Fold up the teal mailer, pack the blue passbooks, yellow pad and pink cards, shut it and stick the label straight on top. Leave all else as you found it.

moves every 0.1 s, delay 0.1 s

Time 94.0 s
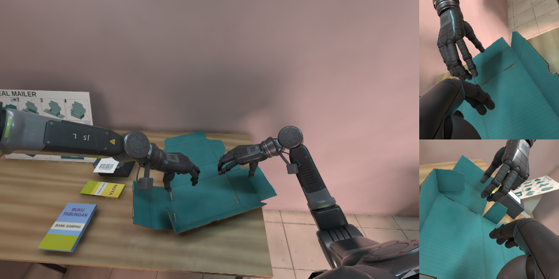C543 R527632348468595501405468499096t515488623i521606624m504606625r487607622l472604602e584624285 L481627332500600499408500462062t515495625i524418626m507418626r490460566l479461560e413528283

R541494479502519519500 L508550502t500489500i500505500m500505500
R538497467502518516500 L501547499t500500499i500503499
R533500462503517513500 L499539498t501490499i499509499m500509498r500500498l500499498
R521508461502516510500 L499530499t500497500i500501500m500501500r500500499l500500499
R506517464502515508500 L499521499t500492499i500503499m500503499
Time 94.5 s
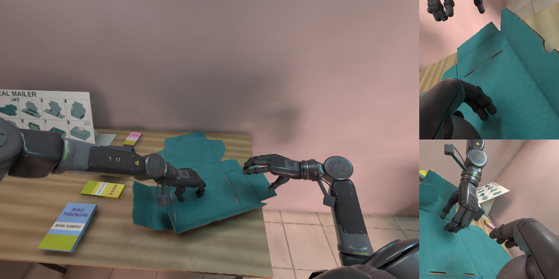C543 R545630337445582517422442523096t515488623i521606624m504606625r487607622l472604602e587630259 L485649333500600499408500461040t515483624i523428625m507428625r490460565l478461559e419546290

R491523470501512506500e477503444 L499511499t499500500i500497500m500496501r500500501
R481526476501510503500e486497450 Li500497500l501500501
R474523485501509502500e493493458 Li500496501
R473517491501509501500e493494467 Lm500496501
R481508497500507501500e494496481 Lt499500501
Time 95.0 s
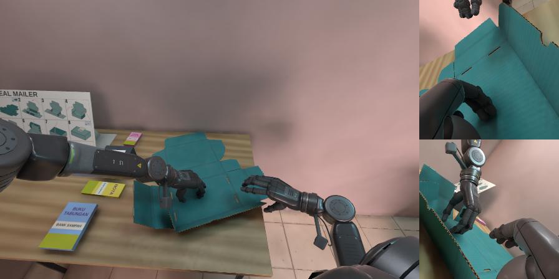C543 R539640326443577530432436535096t515488623i521606624m504606625r487607622l472604602e579631233 L485650335500600500408500461040t516482624i523427625m506427625r490460566l479461560e420549292

R491503499 Li500495501
Lt498500501m500496501
Lt498500501
Li501495501
Li501495501m500497501
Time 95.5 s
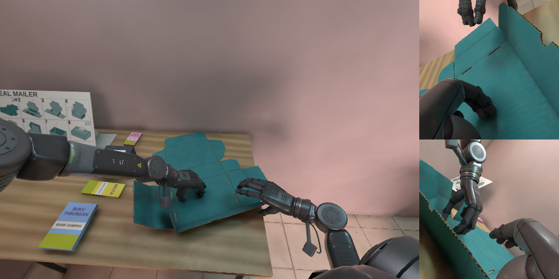C543 R536641325444577532434436539096t515488623i521606624m504606625r487607622l472604602e577629228 L485650335500600500408500461041t516481624i523426625m506425625r490460566l479461560e420548292

R499499502 Li501494501
R499500504 Lt497501501
hold
hold
R499500502 Lt497501500m500498501
hold
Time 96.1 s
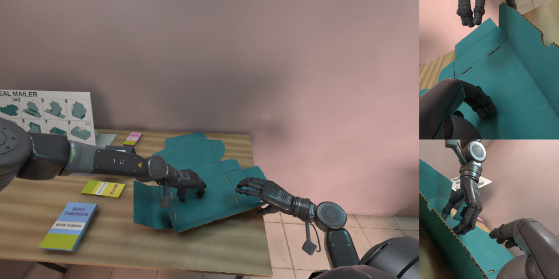C543 R536641326444577532434436539096t515488623i521606624m504606625r487607622l472604602e577630229 L485650335500600500408499461042t516482625i524424626m506424625r490460566l479461560e420548292

hold
R494490516500494500500e522499524 Lt496501499m500499501
R487480529500487500500e535499550
R476474532500479500500 Li500496500
R466477523500474500500 Lt496500500
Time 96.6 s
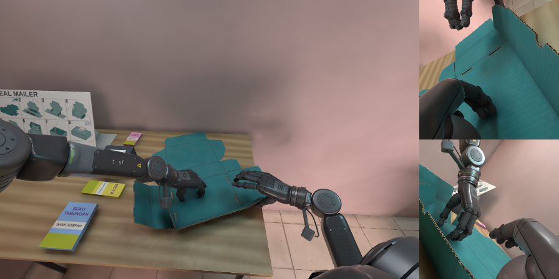C543 R533637332441576526430436531096t515488623i521606624m504606625r487607622l472604602e584630238 L485650335501600500408501461043t516482624i524425626m506424625r490460566l479461560e420549292

R458483508500472500500
R456490496500473500500 Lt497499500i500498500m500499500
R458498482500474500500t500503501 Lt499495500i500502500m500502500r500500499l500500499
R463505474500477500500 Lt500490499i500505499m500505499r500500497l500500497
R474511470500484500500t501504501 Lt500487498i499507499m500506498l501500497
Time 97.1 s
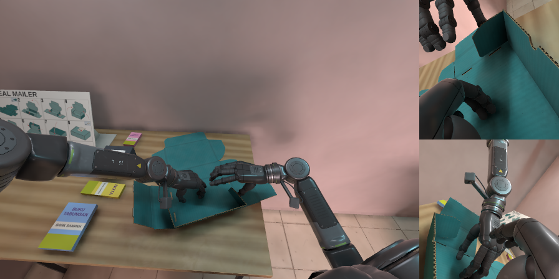C543 R514632330436577499423436498096t514486622i521606624m504606625r487607622l472604602e587629264 L485650334500600500408500461043t516483624i524424625m506425625r490460566l479461559e419548291

R483513471499491500500 Lm500505499r500500497
R491509480t501503501 Lt500489499i499505500m500501500r500500497l501499497
R497503494 Lt500493500i500504500m500499501
R507493516500502500500t502501500 Lt500495500i500503500m500497501r500500497l500500498
R517486533500505500500 Lt500497500i500502500l500499498
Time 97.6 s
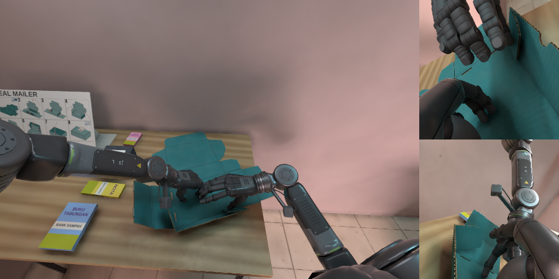C543 R509635321436577491424436489096t514490623i521606624m504606625r487607622l472604602e585630263 L485650334500600500408500461037t516480624i524425625m506430624r490460561l479460555e420549291

R530485538500512500500t502499500 Lt499498500i500501500m500497500r500499499
R539491530500518500500t500498500 Lt499499500m500498500l500499501
R544496514500525500500t499498500 Lr500499502l500500502
R541499497500529500500 Lt499500501l500501503
R528502476500531500500e493501418 Li500500501m500499501r500500503
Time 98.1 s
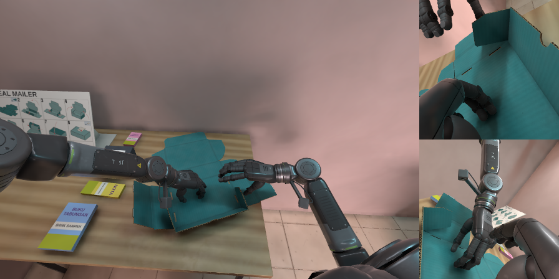C543 R525631333436576508424436510096t515488623i521606624m504606625r487607622l472604602e590628262 L485650334500600500408500461039t516481624i524426625m506427624r490459561l479460555e420548291

R511503461500530500500e477498407 Lt499499501
R487503459500524499500e476492418 Lt499499500l500500501
R469502467500516499500e491486443 Li500499500
R465500486500507500500e505490480 L498511498
R472499503e506500505 Lt499500500r500500501
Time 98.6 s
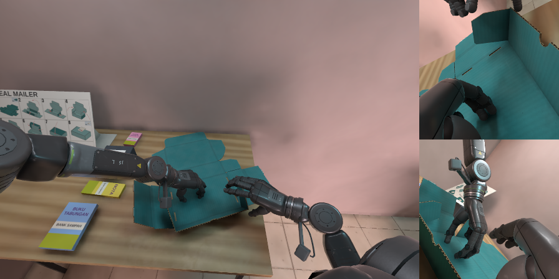C543 R524632319445577532433436538096t515488623i521606624m504606625r487607622l472604602e585626226 L485650335501600500408501461039t516480624i524426625m506426625r491459563l478460557e420549292

R481497516 Ll501500501
R486497521 Lm500499500
R489498522
R490498521
R493498514 Lt499498500m500500501
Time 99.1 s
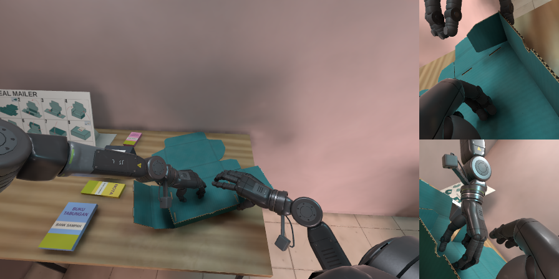C543 R516631326444577532434436538096t516487623i521606624m504606625r487607622l472604602e585628233 L485650335500600500408500461039t516481624i524426625m506426625r491459564l479460558e420549292

R498499506 Lt499497500i500501500r499500499l500500499
R509497492 Lr499500498l500500498
R520492485500499499500t498503501
R530482492498494496500t498503501
R534474509496489492500t500501500
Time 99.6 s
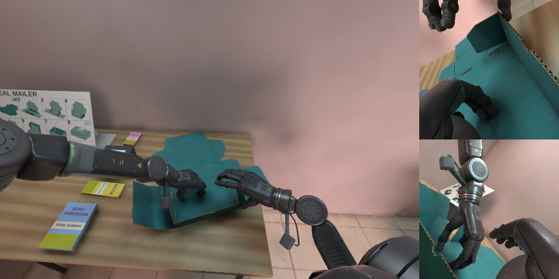C543 R520628324445577532433436538096t515488623i521606624m504606625r487607622l472604602e587627233 L486650335500600500408500461039t516481624i524426625m506426625r490459562l479460556e420549292

R529473530495484489500 Lt499498500
R519478545495483489500t501499500
R503487554496484490500t500499500e516482590 Li500500501
R489497557497486491500e499485585 Lm500499500
R480503559498486492500e485486581 Lt499498500r500500501l500500501
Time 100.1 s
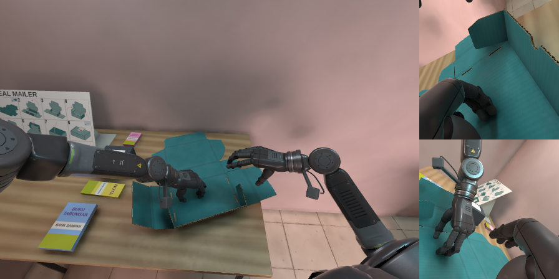C543 R529619340452587513416450523096t515488623i521606624m504606625r487607622l472604602e604619263 L485650334500600500408500461039t516482624i524427625m506427625r490459562l479460556e419549291

R479505555499488493500
R485503537500492495500 Li500499500
Lt499499501r500500501l501500501
R498501502
hold
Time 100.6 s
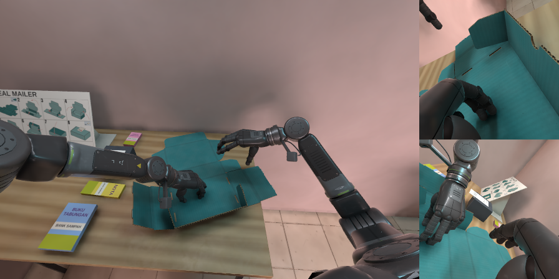C543 R524621357459591505410458511096t515488623i521606624m504606625r487607622l472604602e597613291 L486650334501600500408500461040t516481624i524426625m506426625r490459563l479460557e419549291

Lt499498500
R498500501
Lr500500499l500500499
Ri499500500m500493500r500499500
Ri497500500m500467495r500480501l501492504
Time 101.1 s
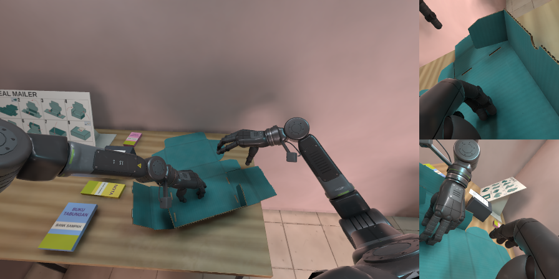C543 R523621357458591506410458511096t515488623i521606624m504606625r487607622l472604602e597614291 L485650334500600500408500461040t516481624i524426625m506426625r490459563l479460557e420549291

Ri495500500m501445473r501448487l503463506
Ri495500500m502449457r502438457l507439486
Rm501473461r502459447l506447460
Rm501492479l505474456
Rm501498492r501499488l500497474
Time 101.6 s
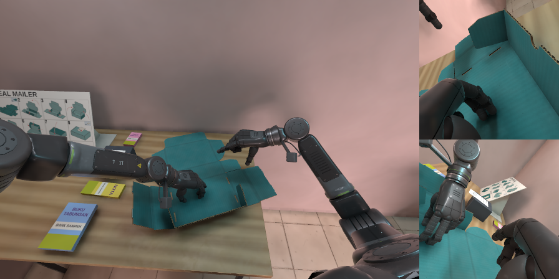C543 R523621357458591506410458511071t515488623i515605624m506544582r489540575l479539579e597614291 L485650334500600500408500461040t516481624i524426625m506426625r490459563l479460557e420549291

Rm500500494r500500498l500500492
Rm500500496r500500498
Ri500498501r500500496l500500496 Lt499497500m500501500
R501510509499496496500t500505501i500488502 Lt499496500i500501500r500500499l500500499
R505527522500490490500t500511501i500483499 Lr500500498
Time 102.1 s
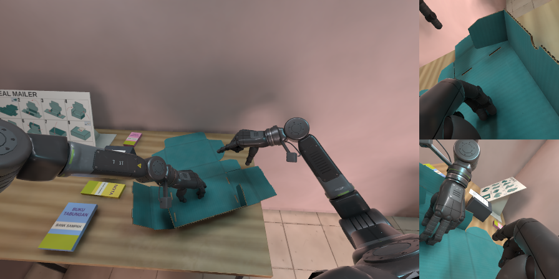C543 R523621357458591506410458511071t515488623i515604624m506544575r490540567l478539561e597614291 L485650334500600500408500461040t516481624i524426625m506426625r490459563l479460557e420549291

R509541534500485485500t500512501i500486497
R510546537500483483500t500511499i500490490 Ll501500499
R509545534500484484500t500510493i501490484
R508542528500487486500t500512486i500496492 Lt499497500
R505537518501492491500t500510484i500497492
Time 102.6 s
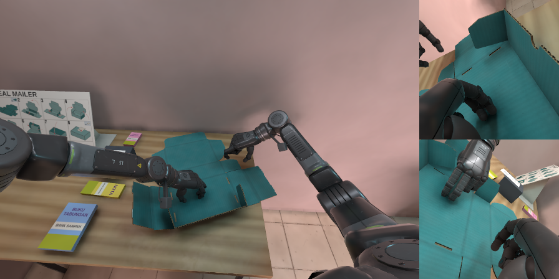C543 R528641372480598498403480488039t516507621i516580612m506544575r490540566l478539560e587608306 L485650334500600500408500461039t516481624i524426625m506426624r490459561l479460555e420548291

R503532509501496495500t500507497i500496498m500500499
R501523503t500508502i502489494m500500497r500501498l501501498 Li499500500
Rt500501497i500500499m501500500r500501500l501500500
Rt500499495m500500501r500500501
Rt500497495
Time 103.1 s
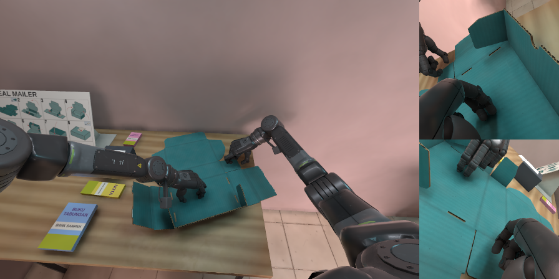C543 R530652375486599497403486483026t516518610i516574607m507544573r490541565l479539559e580606311 L485650334500600500408500461039t516481624i524426625m506426624r490459561l479460555e420549291

R499500500 Lt499496500i500501500r500499500
Ri500501500 Lr500499499
Lt499495500l500499499
R499499499
Lm500501500
hold
R499500500
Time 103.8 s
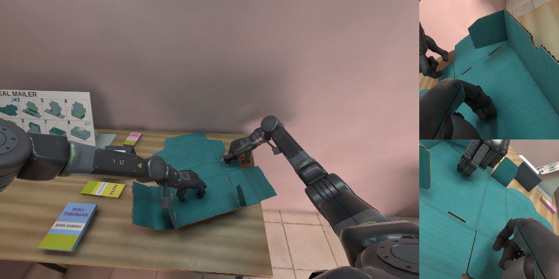C543 R530652375486599498402486483030t516516607i516578607m506544574r490540566l479539560e581607311 L485650334500600500408500461039t516481624i524426625m506426624r490459560l478459554e420548291

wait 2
R497503500500500497500
R495506500501500495500 Lt499496500
R494507500501500495500
R495506499
R495504499
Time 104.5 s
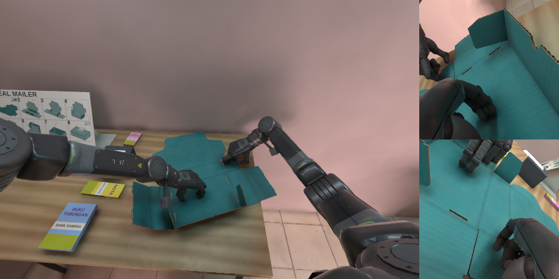C543 R529654375491600499402490483030t516516607i516578607m506544574r490540566l479539560e580607311 L485650334500600500408500461039t516481624i524426625m506426624r490459560l478459554e420548291

R494502498
R492501497
R492501497
R493502498
Rt501501499
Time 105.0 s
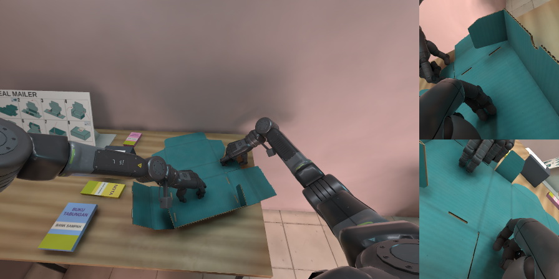C543 R527655374492600499402492483032t515514608i516578607m506544574r490540566l479539560e579608311 L485650334500600500408500461039t516481624i524426624m506427624r490459560l478459554e420548291

R495500499499500502500t501502499
R495499499498500505500 Lt499496500r500500501l500501501
R495497499498500507500 Lt499497500
R495495498499500507500t501503499 Li500500501m500500501
R495493498499500506500
